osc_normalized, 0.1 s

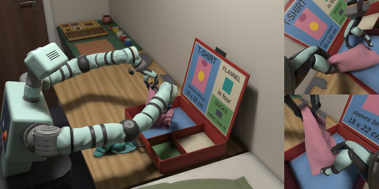R 676 -1 877, -45 35 -82, 87 37 -32, 60, tips 13 3 104, 17 76 106, 4 76 105. L 685 104 953, 0 0 -100, -94 35 0, 3, tips 13 -30 104, 18 -46 105, 2 -46 105. Base. Camera 44 -1393 1882, 32 80 -51, 93 -38 -2

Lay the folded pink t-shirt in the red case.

[0.000, 0.000, 0.000, 0.000, 0.000, 0.000, -0.50, 0.000, 0.000, 0.000, 0.000, 0.000, 0.000, 0.000, 0.000, 0.000, 0.000, 0.000, 0.000, 0.000, 0.000, 0.000, 1.00, 0.000, 0.000, 0.000, -0.002, 0.006, -0.004, 0.000, 0.000, 0.000, 0.000, 0.000, 0.000]
